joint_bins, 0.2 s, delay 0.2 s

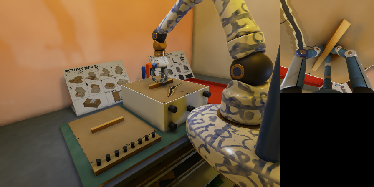R joints 18 23 20 108 -10 51 8, 490 -17 171, 0 -1 -100, 100 -3 0, 17, tips 0 -19 146, 12 9 145, -12 9 145. Torso joints 584. Base. Camera -130 567 434, 76 -54 -35, -60 -80 -7

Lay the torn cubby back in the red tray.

129 125 129 127 129 131 127 0 128 130 127 126 126 127 129 127 127 128 128 128 128
